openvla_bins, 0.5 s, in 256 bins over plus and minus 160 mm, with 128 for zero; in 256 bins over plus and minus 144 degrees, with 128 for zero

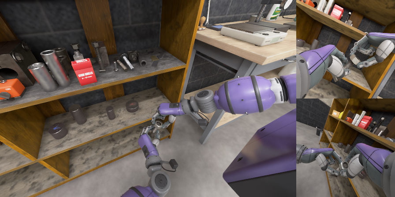R 48 116 549, -36 72 59, -91 -42 -5, 16, tips 15 26 124, 15 68 125, 6 45 63, -10 43 56. L 30 152 577, 37 -34 86, 81 58 -12, 12, tips 16 -32 124, 23 -59 125, 6 -59 125, -10 -43 56. Head -36 42. Camera 1084, 0 -74 -67

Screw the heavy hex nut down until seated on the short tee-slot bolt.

128 128 128 128 128 128 47 127 118 130 127 137 130 128 128 128 128 128 128 128 128 128 128 128 128 0 128 128 128 128 128 128 128 128 128 128 128 128 128 128
